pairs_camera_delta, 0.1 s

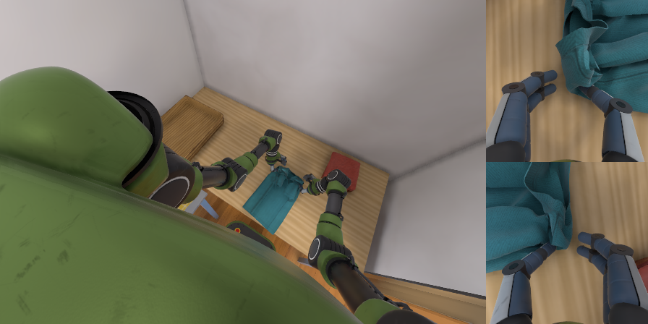R 354 118 955, -13 -8 99, 61 -79 2, 32, tips 0 -25 146, 12 25 147, -12 22 147. L 229 25 1004, 53 43 73, -61 79 -2, 32, tips 0 26 145, 12 -23 147, -12 -24 147. Base. Camera 935, 0 -45 -89

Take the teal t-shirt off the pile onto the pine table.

R: position x=+2 y=-3 z=+0 grip=+20 thumb thumb_x=+0 thumb_y=-9 thumb_z=+0 index index_x=+0 index_y=+9 index_z=-1 middle middle_x=+0 middle_y=+12 middle_z=-1 | L: position x=+3 y=-3 z=+0 grip=+21 thumb thumb_x=+0 thumb_y=+12 thumb_z=+0 index index_x=+0 index_y=-11 index_z=-1 middle middle_x=+0 middle_y=-10 middle_z=+0 | base forward=+0 left=+0 turn_left=+0.0
